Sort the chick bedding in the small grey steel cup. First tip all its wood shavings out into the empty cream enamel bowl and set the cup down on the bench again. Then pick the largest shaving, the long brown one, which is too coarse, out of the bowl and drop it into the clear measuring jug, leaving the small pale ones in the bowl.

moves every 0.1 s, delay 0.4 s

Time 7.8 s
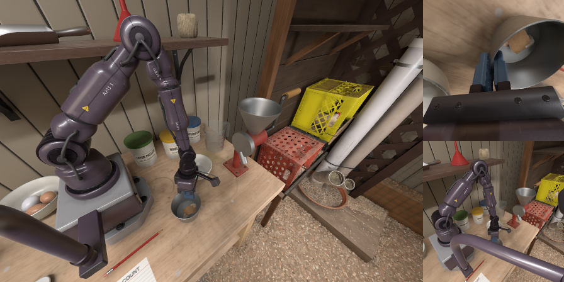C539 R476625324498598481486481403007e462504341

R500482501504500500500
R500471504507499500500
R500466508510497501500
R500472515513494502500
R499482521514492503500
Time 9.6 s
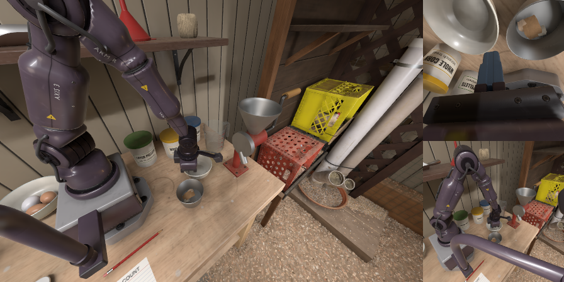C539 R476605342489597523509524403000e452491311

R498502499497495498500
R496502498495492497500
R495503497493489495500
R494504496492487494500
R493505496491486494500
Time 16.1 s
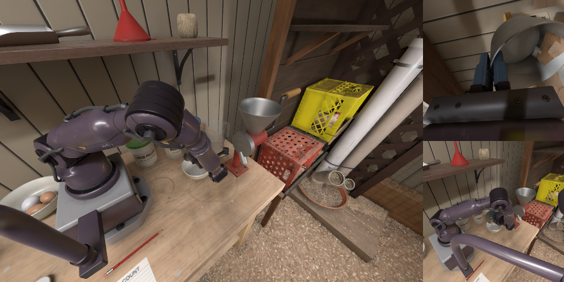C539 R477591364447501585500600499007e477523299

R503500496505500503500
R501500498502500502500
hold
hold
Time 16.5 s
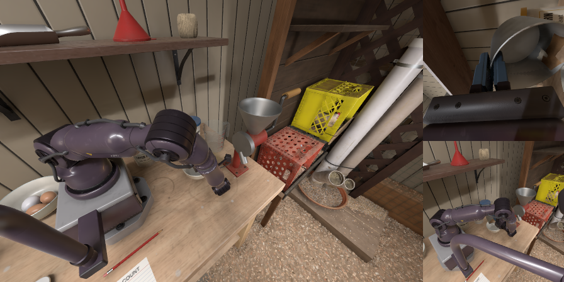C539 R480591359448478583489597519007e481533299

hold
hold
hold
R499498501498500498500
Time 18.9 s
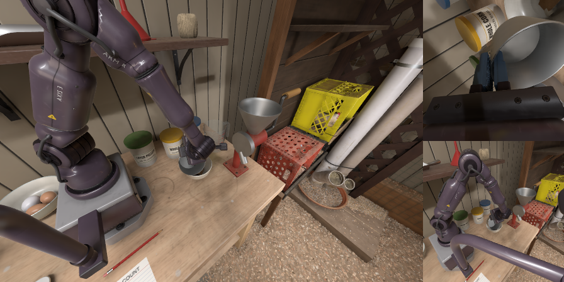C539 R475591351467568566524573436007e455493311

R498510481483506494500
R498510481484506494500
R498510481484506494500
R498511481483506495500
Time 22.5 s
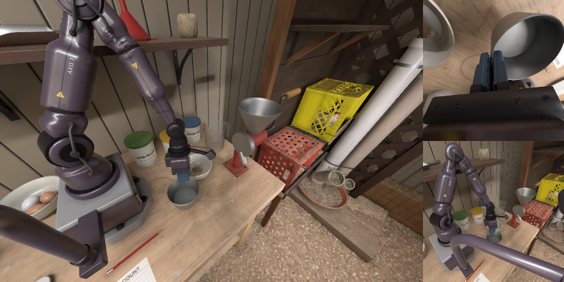C539 R473603328503598482512481402006e437489345

hold
hold
hold
hold
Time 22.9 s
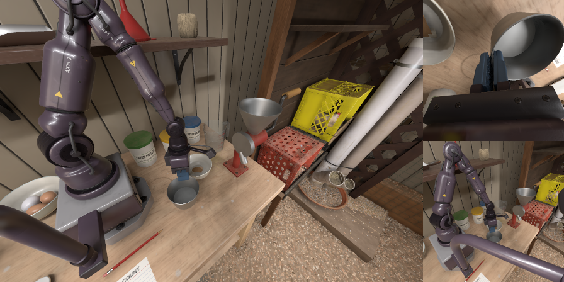C539 R473602328502598482512481402006e436489345

hold
hold
hold
hold
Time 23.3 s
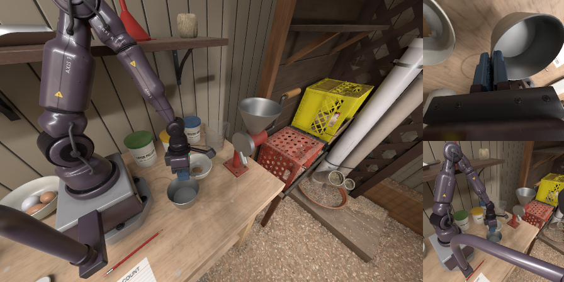C539 R473602328503598482512481402006e436489345

hold
hold
R500507499
R501515498
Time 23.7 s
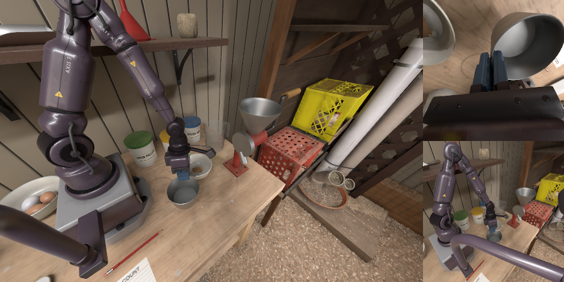C539 R473602328503598482512481402006e436489345

R501525497
R501531497
R500528497
R500521497
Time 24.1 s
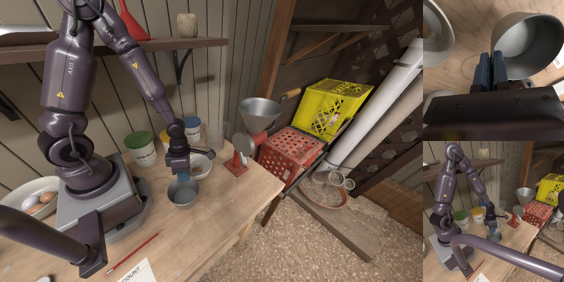C539 R473604328502598481512481402006e437489345

R500515498
R500510500
R500505500
hold
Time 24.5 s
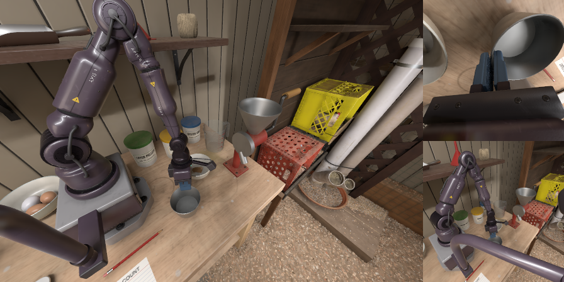C539 R473616327502598481512481402006e449497347

R500500500
hold
R500500500500500500530
hold
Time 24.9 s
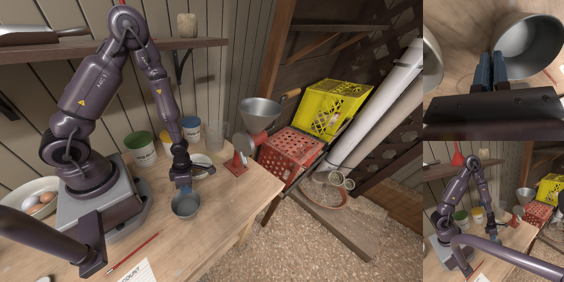C539 R473620326503598481512481402006e454500347

hold
hold
R500499500
R500492502
R500483504
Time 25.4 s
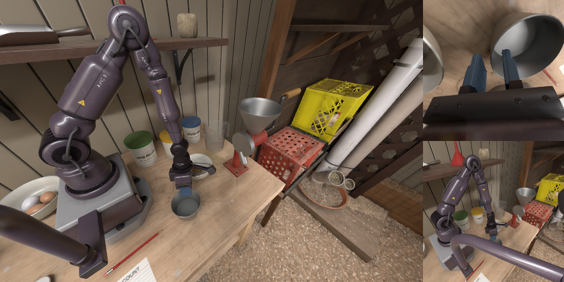C539 R473620327503598481512481402036e454500347

R499472505
R499465506500500500464
R499469506
R499478504
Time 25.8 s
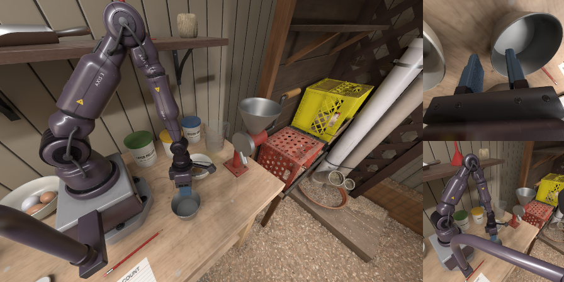C539 R473618327503598482512481402036e453499347

R500489502
hold
R500500500
hold
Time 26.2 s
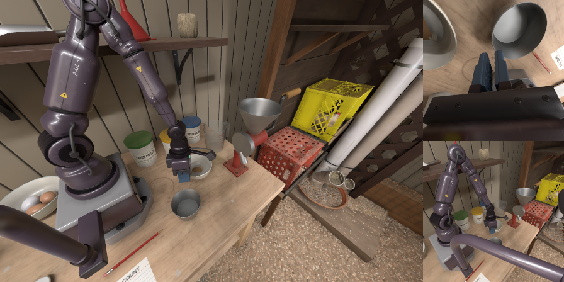C539 R473605330503598482512482402000e439491347

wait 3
R499501500499500501500
R498502501499501502500
R496504502500501503500
R494506503500501504500e508502497
R493507504499501505500e510502495
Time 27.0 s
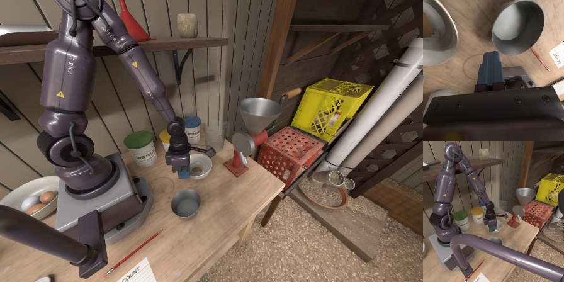C539 R473603330503598482512481402000e436489346

R492507505499501505500e512503494
R492508505499501506500e513503493
R491508506499501506500e515504492
R490508508499502506500e515504490
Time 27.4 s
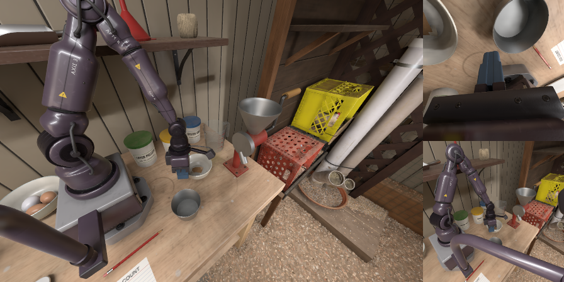C539 R471605331498598481511481402000e438490347

R491508510500502506500e516504488
R492507511500502505500e516504486
R494505512500502504500e516504484
R496503513501501503500e515504482
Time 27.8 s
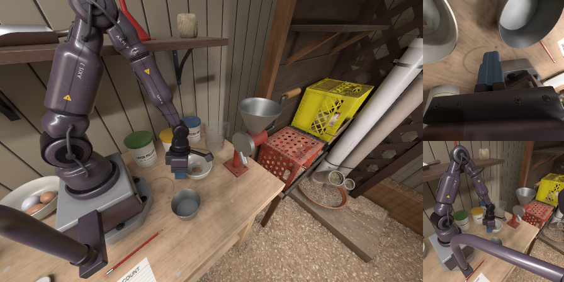C539 R468608333489597479511480403000e444492344

R498501515502502502500e514504481
R500500516502502501500e513504480
R504498517503502499500e512504478
R507495518504503497500e510503477
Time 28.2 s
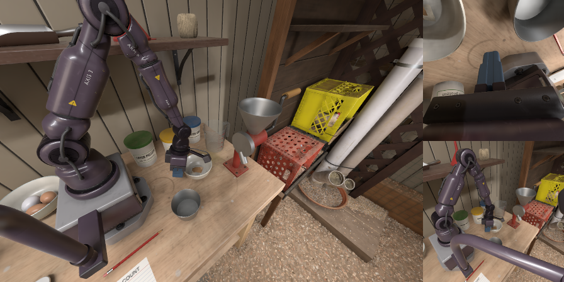C539 R464611338481596479510480402000e450493338

R509493518504504496500e508502477
R511491517504504495500e507503478
R512490516505504494500e505502478
R513489516505504493500e504502480
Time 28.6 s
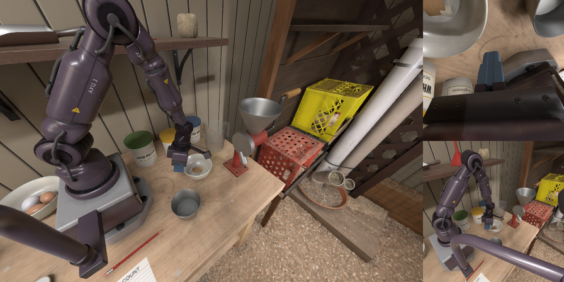C539 R464611345480596482508484402000e456495329

R514488514505504493500e502502482
R513488512505504494500e501501483
R512489510504504494500e501501486
R510490508503504495500e500501488
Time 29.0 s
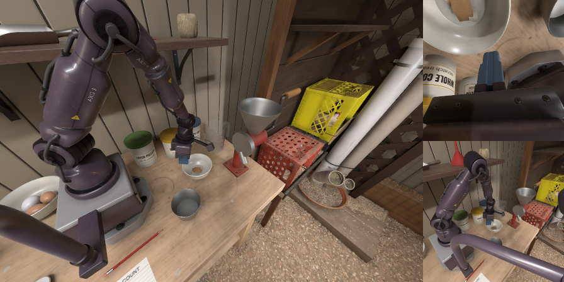C539 R469607352486599490501490401000e459496320

R508492506503503496500e500500491
R505495504e499500494
R503497502501500499500e500500497
R501499500
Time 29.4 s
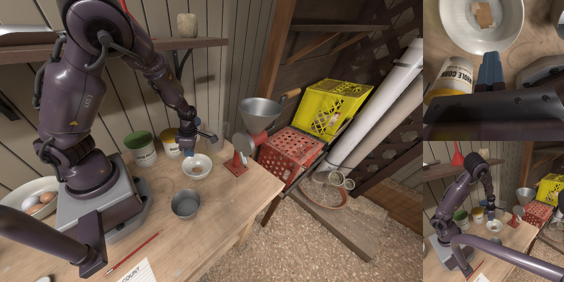C539 R475602357496600497494497400000e460497313

hold
hold
hold
R502508500500502500500
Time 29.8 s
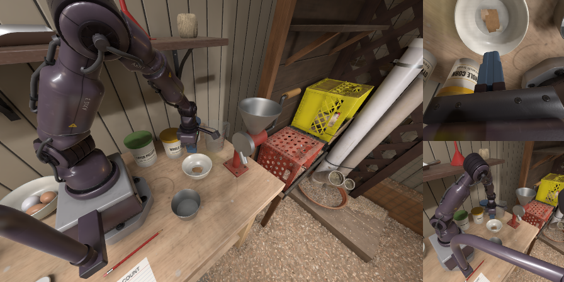C539 R477599359500600500491500400000e460497310

R505516500500503500500
R508525499500504500500
R510531499500506500500
R509528499500505500500
R507520499500503500500e512514505
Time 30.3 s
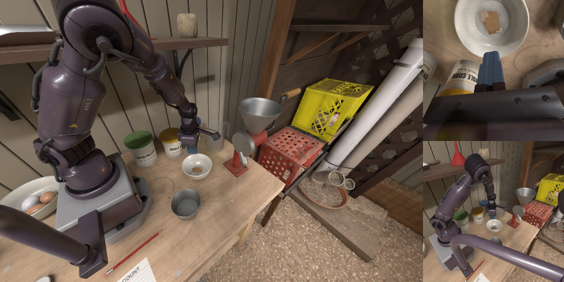C539 R478602359500600500490500401000e461497310

R504510500e507508501
hold
hold
R499502500500498500540
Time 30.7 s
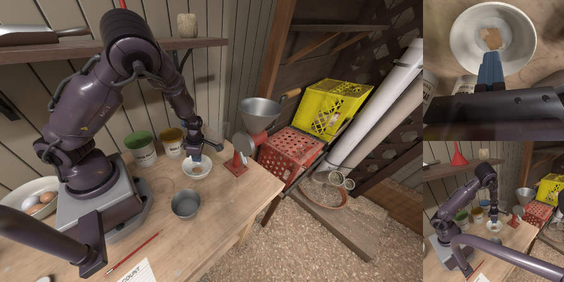C539 R482613359500600500483500401000e468504315

R499505500500494500540
R498509500500489500537
R497512500500486500500
R496513500500484500500
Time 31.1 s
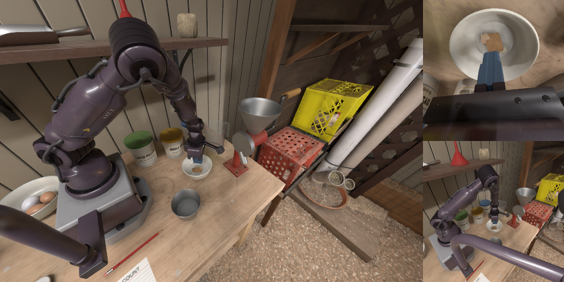C539 R482615359500600500482500402000e470507315

R496514501500484500500
R498517501500489500500
R499519500500494500500e509514506
R499517500e508513505
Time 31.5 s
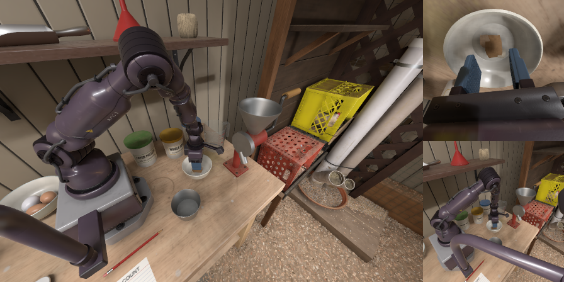C539 R481619359500600500500500400045e471509316

R500514500
R500509500
R500505500
hold
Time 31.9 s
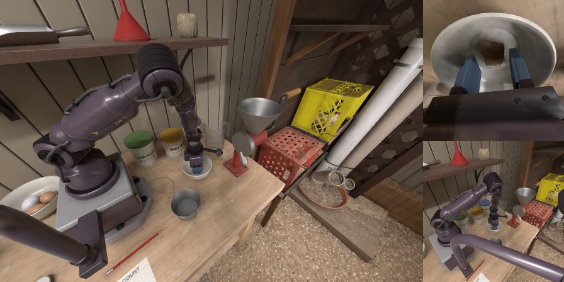C539 R480627359500600500514500401045e475514319

hold
hold
R500500500500500500497
R500500500500500500496
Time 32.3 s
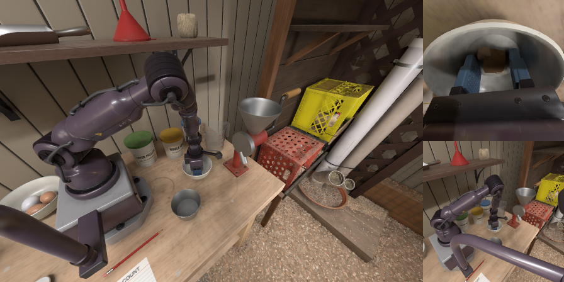C539 R480631359500600500514500401045e477517320

hold
R500500500500500500497
hold
R500500500500500500497
hold
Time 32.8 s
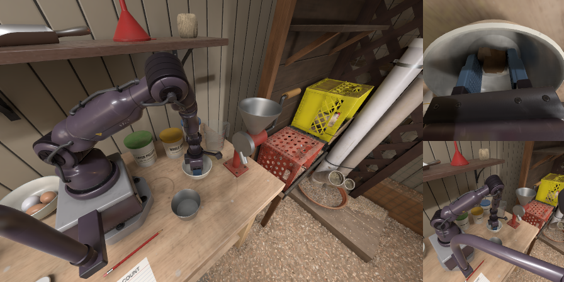C539 R480631359500600500514500401041e477517321

hold
hold
hold
hold
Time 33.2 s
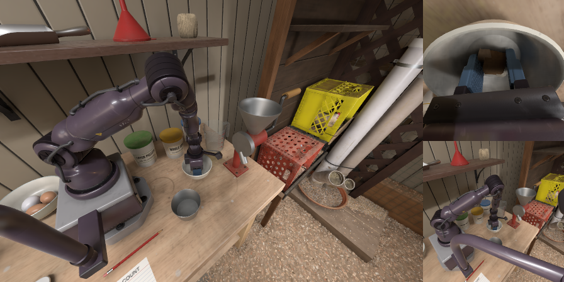C539 R480631359500600500514500401037e477517321

hold
hold
hold
hold
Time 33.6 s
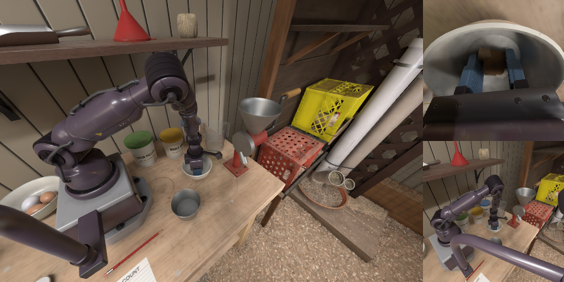C539 R480631359500600500514500401036e477517321

hold
hold
R500492500
R500484500500502500500
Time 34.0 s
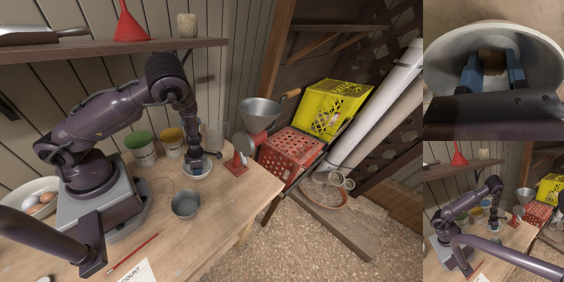C539 R480631359500600500514500401036e477517321

R500485499500508500500
R501491499500513501500
R501493500501516501500
R501494500501518501500e498496495
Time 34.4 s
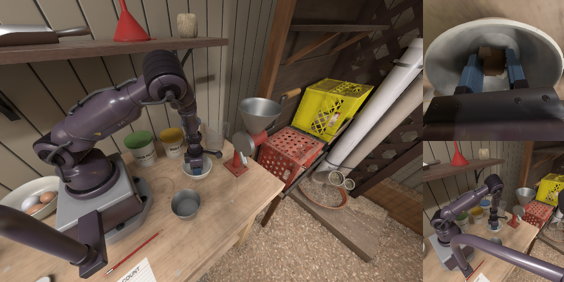C539 R480628359500600500514500401036e476517320

R501494499500519502500
R501494499500519502500
R501494500501518501500
R501494500501518501500
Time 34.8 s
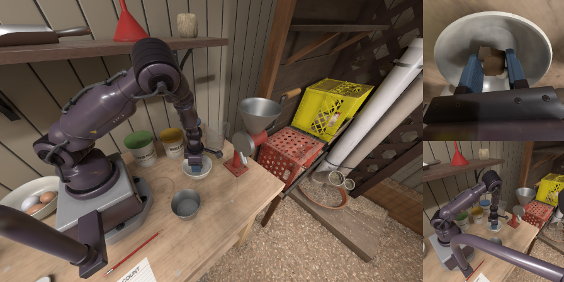C539 R481624359499600501494501400036e474512318

R501494500500518501500
R501494499500518501500
R501494500501518502500
R501494500502518502500e498497493
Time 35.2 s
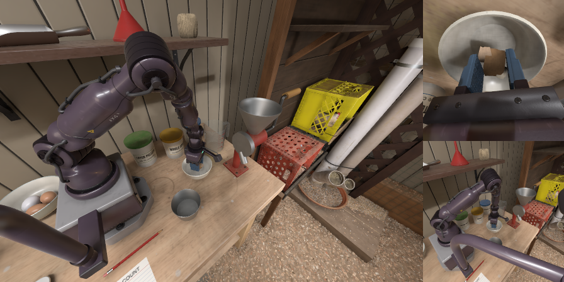C539 R481621359497600502466501406036e472510317

R501493499503517503500
R500494498505516506500
R500494498509513508500
R501495497511511509500
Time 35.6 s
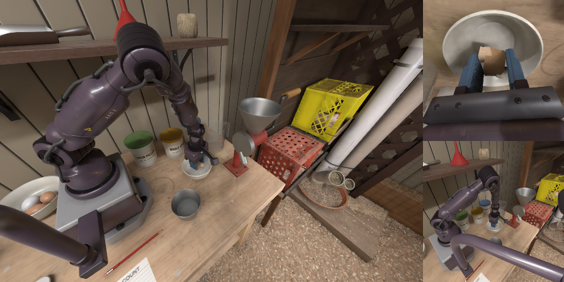C539 R481618358495600504441501419036e470508317

R502495497513508509500
R501495497514506510500e501516463
R501495497514506510500e499513470
R501495497514506510500e497505483
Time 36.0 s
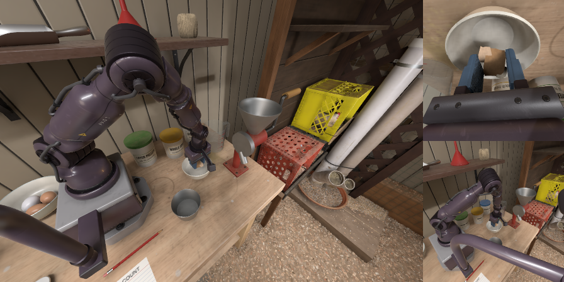C539 R482616358488598516425502434036e470508309

R501494497514506510500e497499494
R502494497514506510500e498498499
R502495497515505510500e501501499
R502495497515504510500e503506498
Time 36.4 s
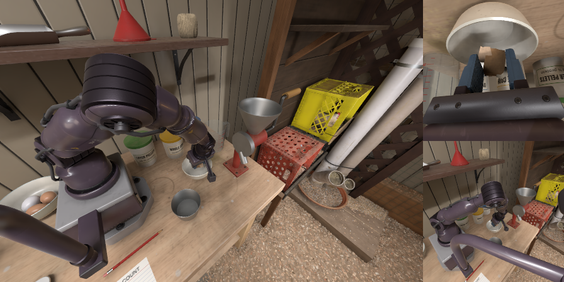C539 R482613356477590537418503443036e471514293

R502496498515503510500e505511496
R502498498515501510500e507515495
R503499498516500510500e509520495
R503500498516499510500e510523495
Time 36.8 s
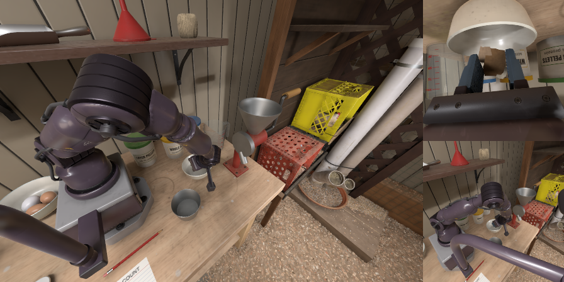C539 R483611355468575558413501450036e470514292

R502501498515498510500e510525496
R502502498515497510500e511526499
R502502497515496510500e511527502
R502502497515496509500e510527504
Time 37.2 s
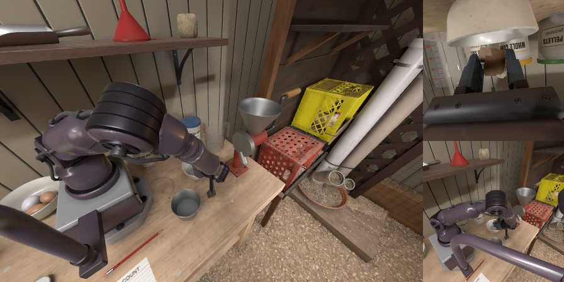C539 R484610354459554574412499452036e473520289

R503502497515497509500e510527506
R503501497515497509500e509528508
R503501497515497509500e508527509
R502501497514497508500e507525510
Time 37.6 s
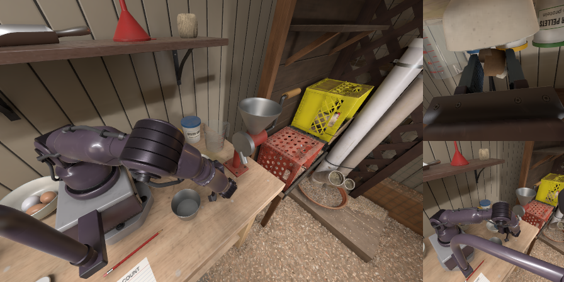C539 R485611353449529581415498447036e477532289

R502501498510498506500e505519508
R501501499506498504500e503513506
R501501499503499503500e502507504
R500500500501500501500
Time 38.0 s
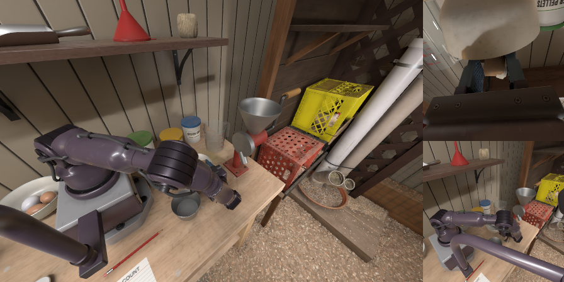C539 R487611351443503582418500443036e481543292

hold
R500500500
hold
hold
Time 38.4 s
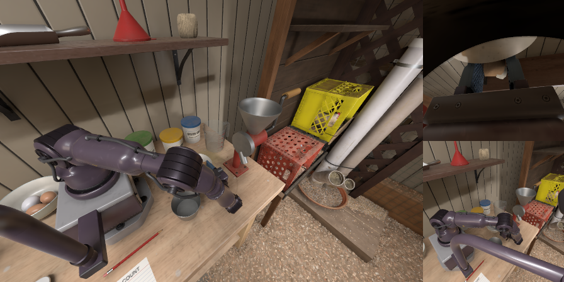C539 R487612350441493581419500441036e483549295

hold
hold
hold
hold
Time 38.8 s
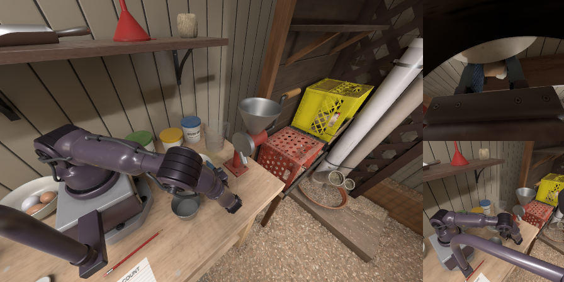C539 R487612351442493581419500441036e483549295

hold
hold
R500500500500500500516
hold
